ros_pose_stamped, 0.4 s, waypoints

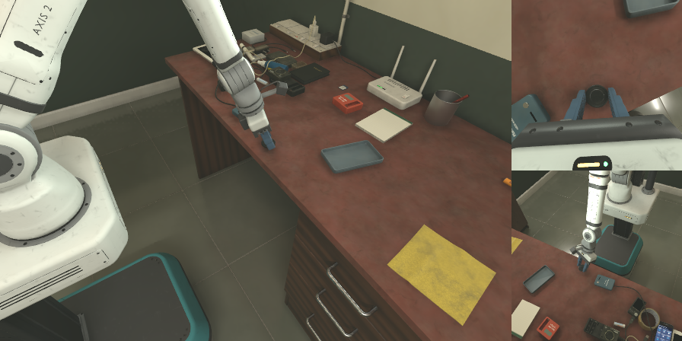R 593 17 19, 36 -13 -92, -37 -93 -1, 39. Camera 215 -492 551, 38 58 -72, 84 -54 1
pose: {position: {x: 0.5928, y: 0.0173, z: 0.0195}, orientation: {x: 0.963, y: -0.187, z: 0.192, w: 0.032}}
gripper: {position: 0.0387}

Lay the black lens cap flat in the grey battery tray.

pose: {position: {x: 0.6309, y: -0.0246, z: 0.0544}, orientation: {x: 0.960, y: -0.197, z: 0.195, w: 0.036}}
gripper: {position: 0.0288}
